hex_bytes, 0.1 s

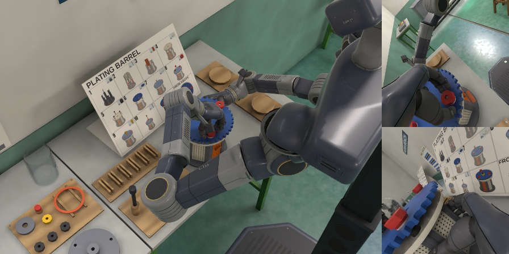R 82 1246 1016, -25 14 -96, -97 0 25, 87, tips 15 -8 124, 21 94 126, 4 94 126, -12 93 122, -28 91 108. L 86 1153 892, 0 100 -1, -79 -1 -61, 35, tips 15 -22 124, 24 -72 125, 6 -72 125, -10 -40 65, -22 -40 58. Base. Camera 1331, 2 78 62, 100 -2 0

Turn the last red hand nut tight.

80080080080080080040A80080080080080080080080080080080080080080080080780B7FE7FA80559CA47800800800800800800800800800800800800800800800800800800
